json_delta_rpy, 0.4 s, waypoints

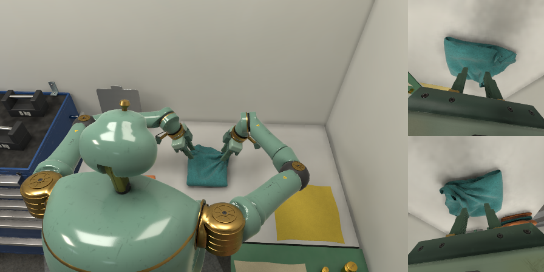R 538 -176 117, -6 40 -91, -99 -13 1, 38. L 525 -38 111, 6 -40 -91, 99 14 1, 37. Base. Camera -290 -278 1131, 66 15 -74, 21 -98 -1

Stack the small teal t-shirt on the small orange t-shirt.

{"right": {"position": {"x": -48.3, "y": -17.2, "z": -24.2}, "rotation": {"roll": -1.1, "pitch": -0.4, "yaw": 3.5}, "grip": 0.37}, "left": {"position": {"x": -63.0, "y": -3.2, "z": -22.2}, "rotation": {"roll": 1.0, "pitch": 0.6, "yaw": 2.8}, "grip": 0.37}}
